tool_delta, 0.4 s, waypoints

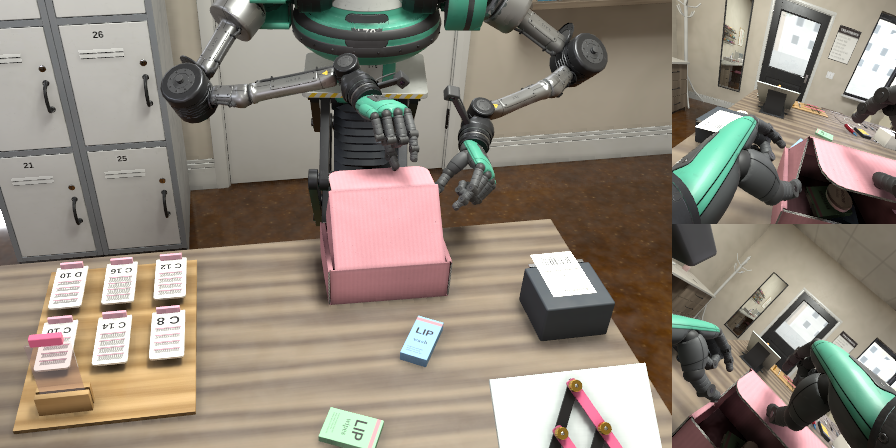R 121 725 1169, 22 74 -64, 38 -66 -64, 34, tips 15 13 124, 15 82 126, 6 43 74, -10 41 66, -21 39 60. L 204 800 1152, -64 51 -57, -52 25 81, 33, tips 15 -14 124, 15 -79 125, 6 -44 75, -10 -41 66, -21 -39 60. Base. Camera 937, 0 60 80, 100 0 0

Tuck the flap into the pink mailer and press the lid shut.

R500500500500500500502t500498500i500500500m500500500r500500499l500500500 L476491509472481508501t500501500i500500500r500501500l500500499 B500500500
